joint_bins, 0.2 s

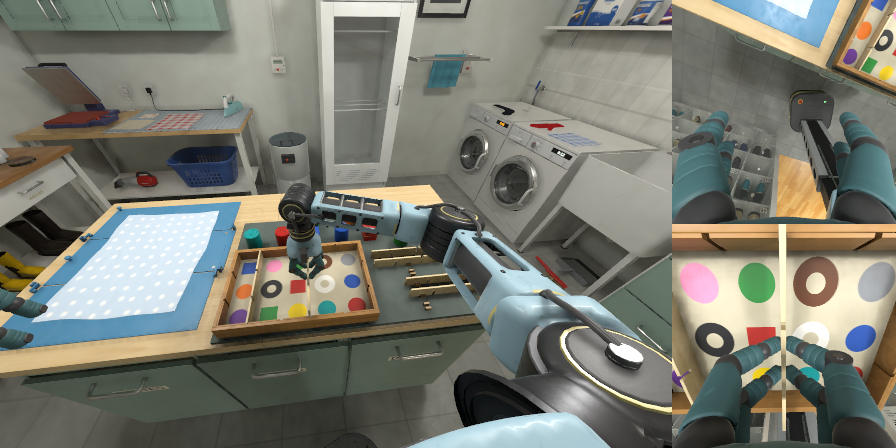R joints 71 34 -75 91 -105 95 -16, 501 -137 83, -2 -1 -100, -34 -94 1, 0, tips 19 -8 129, 19 7 130, -19 7 130, -19 -8 130. L joints 134 67 -103 112 -63 109 -42, 383 287 339, 0 0 -100, 0 -100 0, 112, tips 19 66 131, 19 -66 131, -19 -66 131, -19 66 131. Torso joints 734. Base. Head -26 41. Camera 129 -37 582, 67 -34 -66, -45 -90 0

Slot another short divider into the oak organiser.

127 128 127 129 126 127 129 0 128 128 128 128 128 128 128 128 128 128 128 128 128 128 128 128 128 128 128 255 128 128 128 128 128 128 128 128 128 128 128 128 128 128 128 128 128 128
